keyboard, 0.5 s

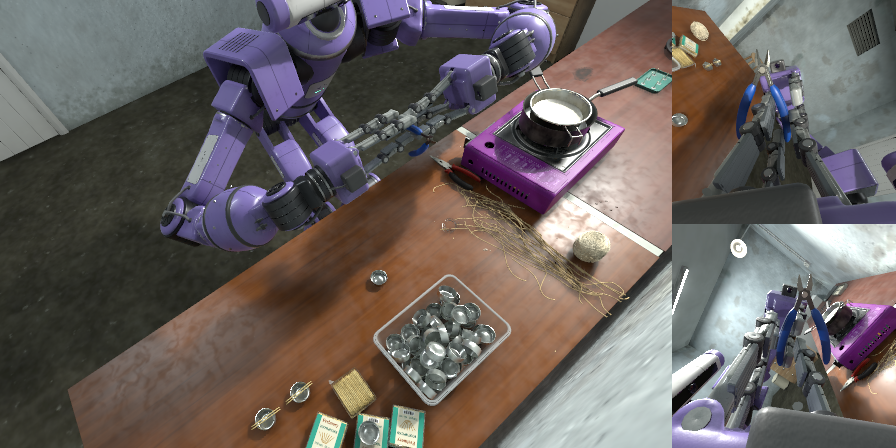R 70 469 539, 83 -14 54, 31 92 -25, 30. L 95 465 556, -83 14 -54, -31 -92 24, 14. Camera 801, -8 81 58, 100 10 0

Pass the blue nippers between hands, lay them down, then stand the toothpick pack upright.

R> x22 L> x3
